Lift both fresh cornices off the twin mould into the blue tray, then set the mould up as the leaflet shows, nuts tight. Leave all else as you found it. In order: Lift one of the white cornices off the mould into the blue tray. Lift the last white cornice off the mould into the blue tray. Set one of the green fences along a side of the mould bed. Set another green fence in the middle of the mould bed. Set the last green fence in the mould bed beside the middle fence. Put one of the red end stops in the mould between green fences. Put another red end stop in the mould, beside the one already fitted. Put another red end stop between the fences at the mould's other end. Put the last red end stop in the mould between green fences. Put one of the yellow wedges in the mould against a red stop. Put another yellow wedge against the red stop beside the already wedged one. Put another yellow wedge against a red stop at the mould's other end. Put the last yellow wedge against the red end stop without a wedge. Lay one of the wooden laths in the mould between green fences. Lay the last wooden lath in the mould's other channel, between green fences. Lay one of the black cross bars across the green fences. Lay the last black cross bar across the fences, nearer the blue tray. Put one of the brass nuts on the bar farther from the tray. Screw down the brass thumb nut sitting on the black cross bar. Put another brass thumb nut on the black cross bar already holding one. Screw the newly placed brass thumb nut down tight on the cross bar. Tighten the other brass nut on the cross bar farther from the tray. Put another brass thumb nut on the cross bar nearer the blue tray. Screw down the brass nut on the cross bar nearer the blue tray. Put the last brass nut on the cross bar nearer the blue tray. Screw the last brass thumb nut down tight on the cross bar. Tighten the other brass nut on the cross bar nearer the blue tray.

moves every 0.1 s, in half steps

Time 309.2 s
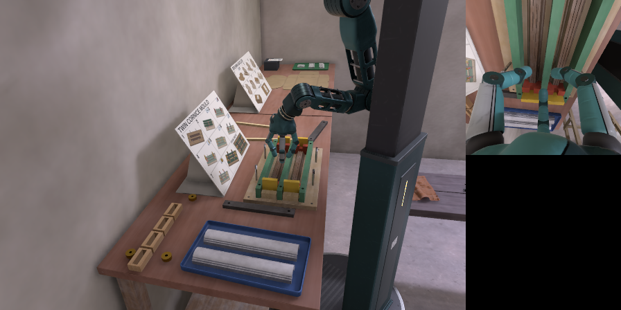C528 R534645514498600496577499437041t500469652i520512653m472516652e610599526

R493502544501542498500
R493502544501540498500
R493502544501540498500
R494502546501540498500
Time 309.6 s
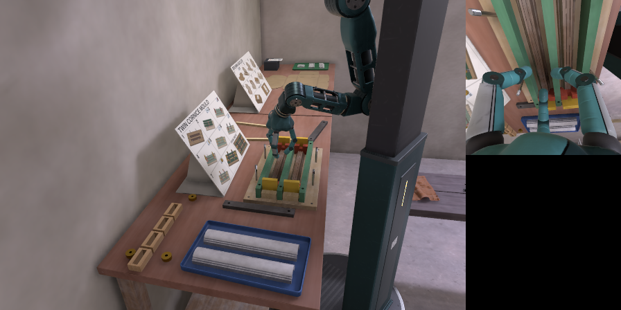C528 R532646525498600496552498415041t500469652i520512653m472516652e607601520

R494502546501540498500
R493502548501540498500
R493502548501540498500
R492502550501540498500
